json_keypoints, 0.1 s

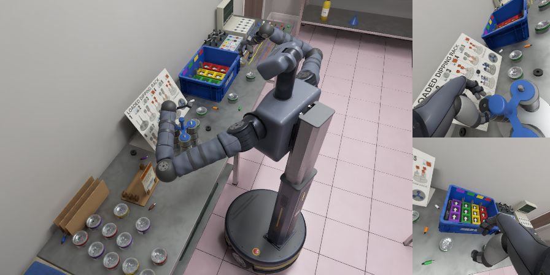R 520 -331 312, 1 9 -100, 100 -10 0, 42, tips 15 18 125, 24 75 126, 6 75 125, -10 40 66, -22 39 60. L 519 246 193, 0 0 -100, -89 46 0, 35, tips 15 -21 125, 24 -71 126, 6 -72 125, -10 -40 66, -21 -39 59. Base. Camera -439 881 1305, 50 -45 -74, -70 -71 -4
{"right": {"points": [519.1, -342.1, 431.8, 489.1, -327.9, 312.5, 550.7, -333.8, 312.3], "thumb": [15.1, 18.4, 124.6], "index": [23.9, 75.2, 125.6], "middle": [6.3, 75.4, 125.1], "ring": [-10.1, 40.1, 66.2], "little": [-21.6, 38.6, 59.8]}, "left": {"points": [519.1, 246.0, 312.9, 494.0, 258.4, 193.0, 543.0, 232.7, 192.8], "thumb": [14.8, -21.4, 124.9], "index": [24.1, -71.2, 125.7], "middle": [5.9, -72.4, 125.3], "ring": [-9.8, -40.0, 66.0], "little": [-21.1, -39.4, 59.2]}, "base": [0.0, 0.0, 0.000]}

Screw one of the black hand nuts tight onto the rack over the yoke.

{"right": {"points": [519.3, -342.1, 431.8, 489.2, -327.8, 312.4, 551.0, -333.7, 312.2], "thumb": [15.0, 18.6, 124.5], "index": [23.9, 75.9, 125.6], "middle": [6.3, 75.5, 125.0], "ring": [-10.1, 40.2, 65.7], "little": [-21.4, 38.6, 59.9]}, "left": {"points": [519.3, 246.0, 302.8, 496.9, 256.9, 182.8, 540.3, 234.3, 182.7], "thumb": [14.8, -22.4, 124.9], "index": [24.1, -65.2, 125.7], "middle": [5.9, -67.4, 125.3], "ring": [-9.8, -39.9, 66.0], "little": [-20.9, -39.5, 59.3]}, "base": [-0.2, 0.0, 0.000]}
